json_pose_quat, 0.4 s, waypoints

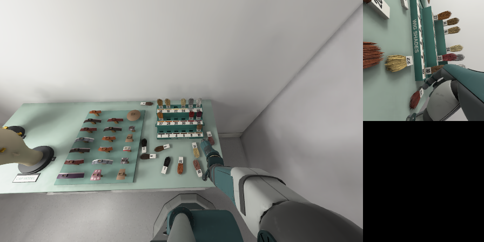R 110 491 41, 46 38 -80, -51 85 12, 40, tips 15 9 125, 15 85 125, 7 44 74. Base. Head 89 57. Camera -59 243 706, 1 54 -84, 100 -1 0
{"arm": {"position": [0.110, 0.491, 0.041], "rotation": [0.284, -0.233, 0.920, 0.137], "gripper": 0.040, "thumb": [0.015, 0.009, 0.125], "index": [0.015, 0.085, 0.125], "middle": [0.007, 0.044, 0.074]}, "base": [0.000, 0.000, 0.000], "head": [1.556, 1.001]}

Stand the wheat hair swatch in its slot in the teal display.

{"arm": {"position": [0.024, 0.490, 0.041], "rotation": [0.335, -0.384, 0.847, 0.152], "gripper": 0.041}, "head": [1.554, 1.000]}
